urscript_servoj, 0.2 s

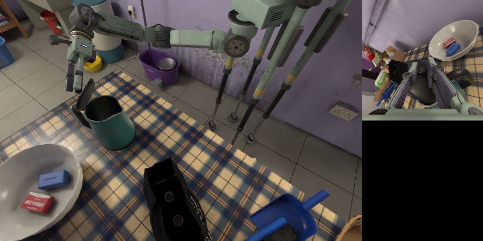R joints 43 81 -51 73 -70 71 6, 903 51 285, 39 83 -40, 52 -56 -64, 21. Torso joints 595. Camera 777 558 675, -24 -51 -82, -90 43 0
servoj([0.7574, 1.4141, -0.8962, 1.2780, -1.2149, 1.2407, 0.1009])
rq_move(209)
set_torso([0.595])

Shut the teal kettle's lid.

servoj([0.8011, 1.3948, -0.9151, 1.4064, -1.2863, 1.1863, 0.0569])
rq_move(221)
